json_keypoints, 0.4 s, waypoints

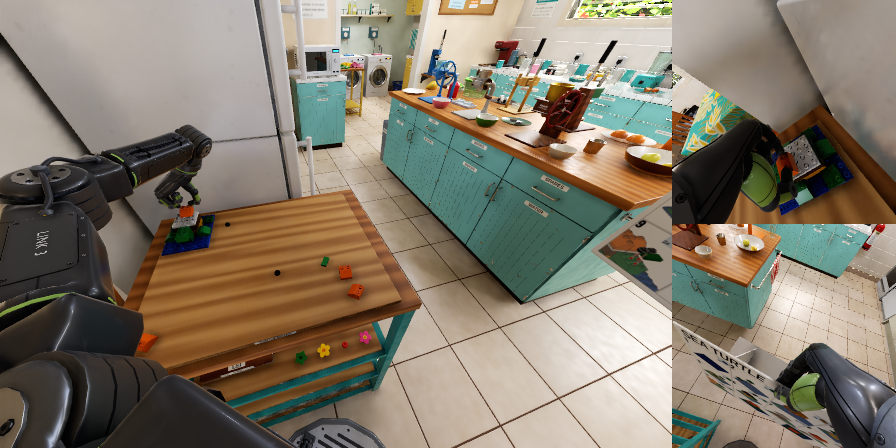R 478 -503 1289, 7 41 -91, 54 -78 -32, 0, tips 15 41 125, 19 53 126, 4 54 125, -13 52 121, -27 52 109. L 415 668 948, 2 0 -100, 63 -77 2, 11, tips 17 -29 107, 18 -64 108, 7 -45 63, -10 -42 56, -22 -42 51. Base. Head 24 41. Camera 100 33 1361, 69 30 -66, 40 -92 0
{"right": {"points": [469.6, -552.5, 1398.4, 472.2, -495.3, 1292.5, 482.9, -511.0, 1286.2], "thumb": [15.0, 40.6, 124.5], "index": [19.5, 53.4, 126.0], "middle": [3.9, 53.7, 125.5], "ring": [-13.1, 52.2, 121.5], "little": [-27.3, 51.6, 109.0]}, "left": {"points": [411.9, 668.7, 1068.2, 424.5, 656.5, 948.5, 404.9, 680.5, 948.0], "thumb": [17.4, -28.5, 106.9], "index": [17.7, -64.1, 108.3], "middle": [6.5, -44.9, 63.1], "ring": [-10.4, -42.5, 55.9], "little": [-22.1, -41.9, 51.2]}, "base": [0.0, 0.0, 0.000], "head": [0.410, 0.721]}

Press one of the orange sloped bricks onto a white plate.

{"right": {"points": [469.0, -552.5, 1399.4, 471.4, -495.0, 1293.6, 482.3, -511.0, 1287.2], "thumb": [19.5, 60.6, 116.5], "index": [20.0, 39.6, 120.2], "middle": [4.0, 50.3, 124.7], "ring": [-12.4, 50.6, 120.5], "little": [-26.3, 51.2, 108.5]}, "left": {"points": [407.1, 673.0, 1061.5, 416.1, 665.1, 941.7, 403.4, 680.6, 941.4], "thumb": [16.9, -32.7, 105.5], "index": [18.4, -59.7, 106.4], "middle": [6.5, -45.0, 63.0], "ring": [-9.8, -41.3, 57.1], "little": [-21.3, -40.8, 52.4]}, "base": [0.1, -0.1, 0.000]}
